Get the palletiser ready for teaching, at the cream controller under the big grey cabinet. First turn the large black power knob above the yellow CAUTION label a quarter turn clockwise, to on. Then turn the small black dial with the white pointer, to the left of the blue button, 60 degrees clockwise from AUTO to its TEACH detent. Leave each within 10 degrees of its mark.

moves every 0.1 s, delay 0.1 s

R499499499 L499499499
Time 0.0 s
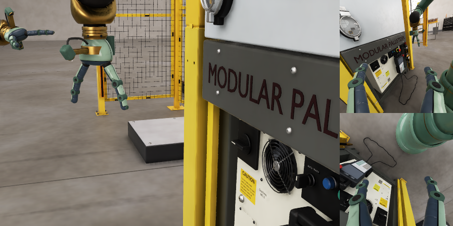C515 R477535391500600500411500545083t500451596i500549597e502473337 L423516474581507442443525422083t500550596i500451597e344487461

R500501499 L499501499
R500507499e504502504 L499507499e501508501
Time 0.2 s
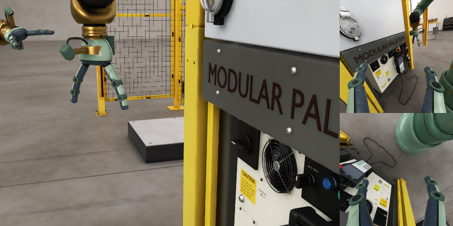C515 R477535391500600499411500545083t500451596i500549597e502473337 L423516474581507442443525422083t500550596i500451597e344487461

R500514500e509502510 L500514499e501516501
R500520500e510506512 L500519500e501521501
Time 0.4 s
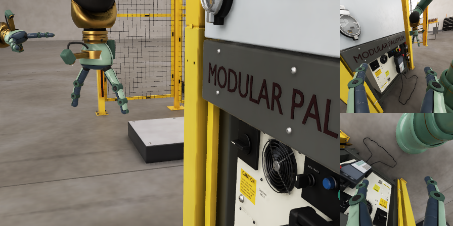C515 R477539391500600499411500545083t500450596i500549597e504474339 L423520474581507442442525422083t500550596i500451597e345491461

R500525499499500500500e505516508 L499524500e502523501
R499525498499500501500e501522504 L499524499e501522501
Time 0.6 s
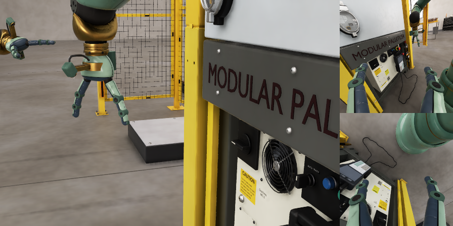C515 R477543391500600499411500545083t500450596i500549597e505475340 L423524474581507442442525422083t500550596i500451597e345493461

R499524498499500501500e500524501 L499522499e501521502
R499522498e500523502 L499520499500500500500e500521502
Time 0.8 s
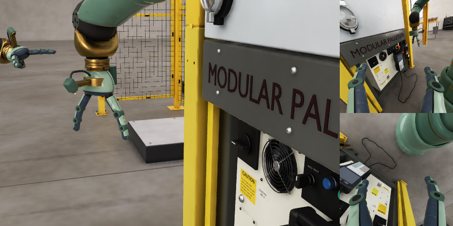C515 R477548391499600498411500545083t500450596i500549597e505480341 L423529474581507442442525422083t500550596i500451597e345498461

R499521499499500501500e501522503 L500519499e500521502
R499521499499500501500e501522503 L500519499e500521502
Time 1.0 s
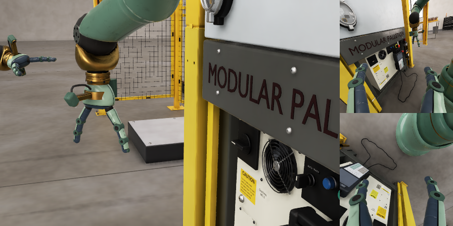C515 R477553391499600497411500545083t500450596i500549597e505484341 L423534474581507442442525422083t500550596i500451597e344503461

R499521498499500500500e501521503 L499519500e499521502
R499523498498500500500e501524502 L499521499e500522502
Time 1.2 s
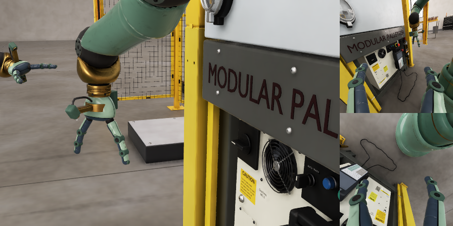C515 R477558391498600497411500545083t500450596i500549597e506489342 L423538474581507442442525422083t500550596i500451597e344507462

R499523498498500501500e501524502 L499520499e500522502
R499522499e501522502 L499519499e499522502
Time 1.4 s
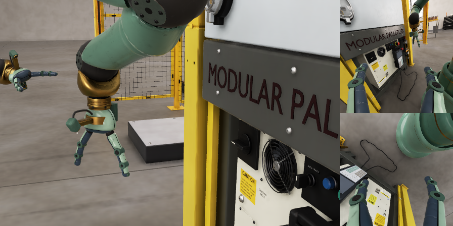C515 R477564391498600495411500545083t500450596i500549597e506494342 L423543474581507442442525422083t500550596i500451597e344512462

R499521498499500501500e502521503 L499519499e499521502
R499518498e503517504 L500516499e498520502
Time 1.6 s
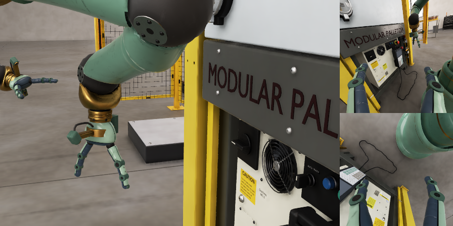C515 R477569390497600494411500545083t500450596i500549597e506499343 L423547474581507442442525422083t500550596i500451597e343517462

R499512499499500500500e504511505 L500510500e498515502
Re502506504
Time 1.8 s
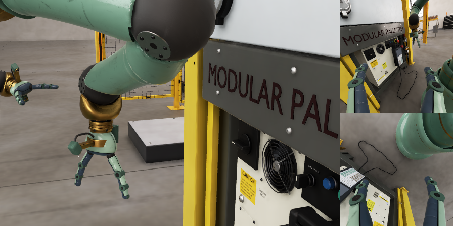C515 R477572390496600493411500545083t500450596i500549597e507502343 L423551474581507442442525422083t500550596i500451597e343521463

hold
hold
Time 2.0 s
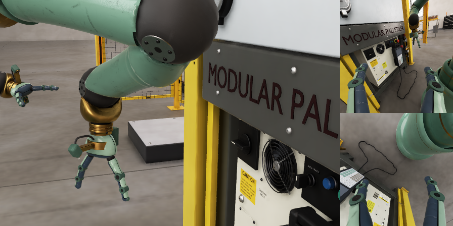C515 R477573390497600493411500545083t500450596i500549597e508503344 L423551474581507442442525422083t500550596i500451597e342523463

hold
hold
R503501504500499497500t500508500i500488500
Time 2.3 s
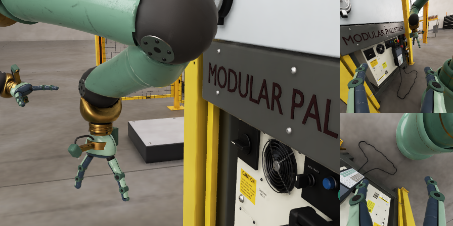C515 R477573390497600493411500545083t500450596i500549597e507503344 L423551474581507442442525422083t500550596i500451597e342522463

R507502510500498494500t500512500
R510502517500497491500t500511500i500489500
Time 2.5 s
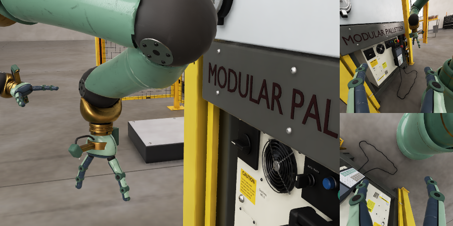C515 R477573391498600493411502545083t500452597i500547597e507505344 L423551474581507442442525422083t500550596i500451597e342522463

R514503522500495488500t500509499i500490499
R517503526500494485500t500507500i500489500
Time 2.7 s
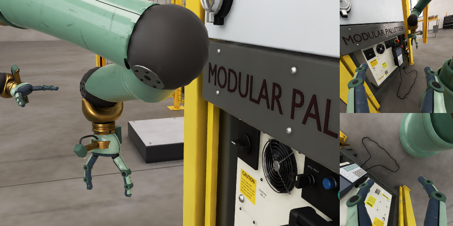C515 R480574395505600493410507543066t500461597i500538597e505512344 L423551474581507442442525422083t500550596i500451597e342522463

R519503528500494484500t500506500i500489500 L499499499
R520502529500494483500t500505500i500488500
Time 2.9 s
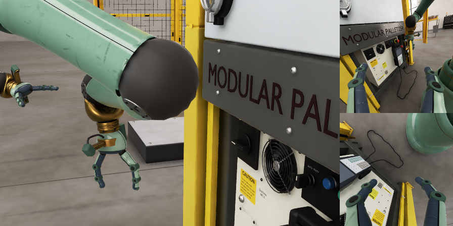C515 R483575401516599493409517538056t500465596i500532597e502521347 L423551474581507442442525422083t500550596i500451597e342523463

R521502530501494483500t500506500i500496500
R521501530501494483500t500507500i500495500
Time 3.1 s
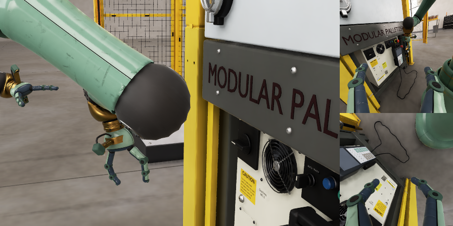C515 R488575407528596495410528534047t500469597i500526597e501527352 L423551474581507442442525422083t500550596i500451597e342522463

R521500529501494483500t500508500i500496500
R522500529501494483500t500507500
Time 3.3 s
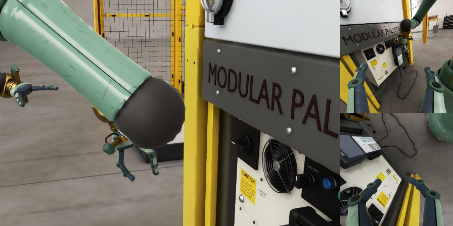C515 R493576414540591497413539531040t500472597i500523597e499531357 L423551474581507442442525422083t500550596i500451597e342522463

R522500529501494484500t500507499i500485496
R523500529501494484500t500503500i500499500
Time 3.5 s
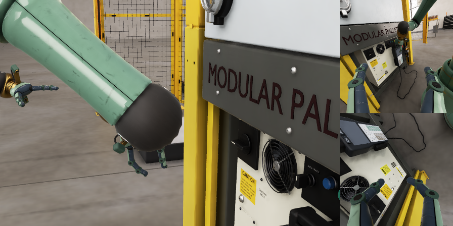C515 R499576423555584501419552526032t500478597i500520597e499535365 L423551474581507442442525422083t500550596i500451597e342522463

R523500528501493483500
R523500528501493483500i500506501
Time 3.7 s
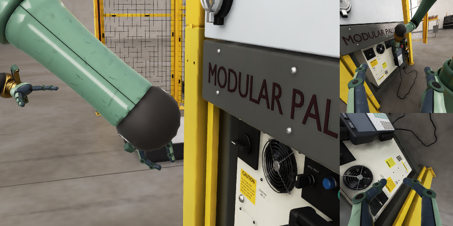C515 R503576428562579503423559524023t500480596i500514596e498535367 L423551474581507442442525422083t500550596i500451597e342522463

R523500528501494483500
R524500527501494483500
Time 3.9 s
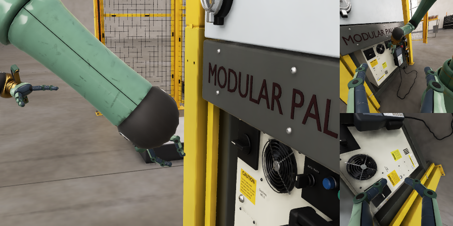C515 R508576434571570507430569520028t500480597i500518597e498536372 L423551474581507442442525422083t500550596i500451597e342522463

R525501526501494484500
R526501525501494484500
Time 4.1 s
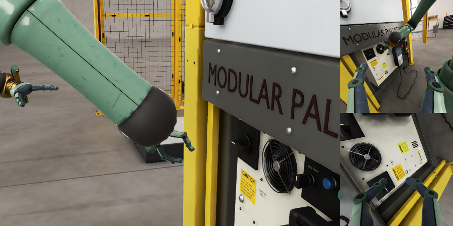C515 R514576441579560511439577518029t500480597i500520597e497537376 L423551474581507442442525422083t500550596i500451597e342522463

R526501524501494484500
R527502523501494483500
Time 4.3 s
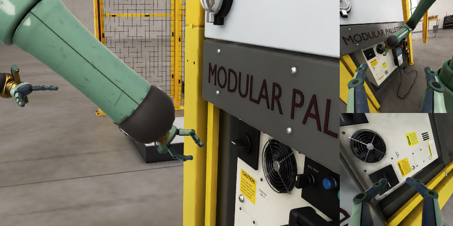C515 R521576448587547516451585516029t500480597i500520597e496537383 L423551474581507442442525422083t500550596i500451597e342522463

R527502522501493483500
R525502519500494485500
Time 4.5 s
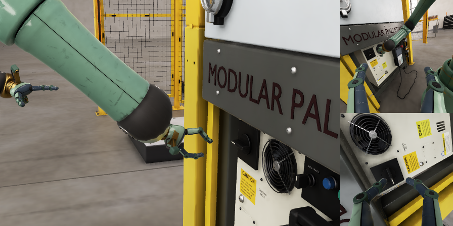C515 R525576452590539520458590515029t500480597i500520597e495537385 L423551474581507442442525422083t500550596i500451597e342522463

R523502515500495488500
R518501510500496490500
